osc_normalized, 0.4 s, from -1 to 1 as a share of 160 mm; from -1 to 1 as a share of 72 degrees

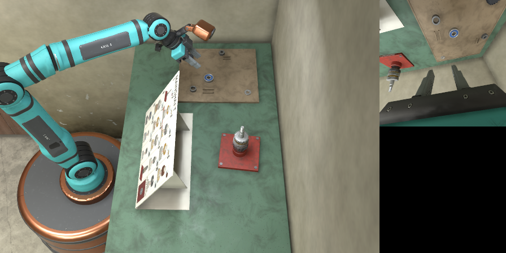R 592 217 198, 63 1 -78, -2 100 -1, 43. Base. Camera 653 -892 1399, -5 55 -83, 100 4 -4

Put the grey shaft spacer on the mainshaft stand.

[-0.113, 0.019, -0.488, 0.002, 0.001, 0.101, 0.21, 0.000, 0.000, 0.000]
